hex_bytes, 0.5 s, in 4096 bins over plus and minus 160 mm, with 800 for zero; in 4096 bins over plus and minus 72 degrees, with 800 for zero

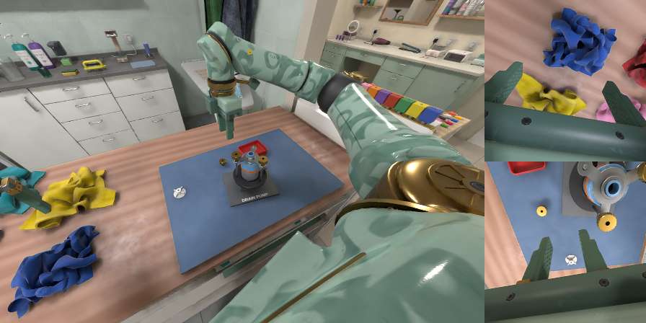R -49 290 411, 0 100 1, 54 1 -84, 37. L -461 309 128, 0 100 0, -77 0 -64, 110. Base. Head -40 46. Camera 515, 0 72 70, 100 0 0

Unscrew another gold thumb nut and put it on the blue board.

802AE08AE7FC80AC51A91800800800800800800000800800800800800
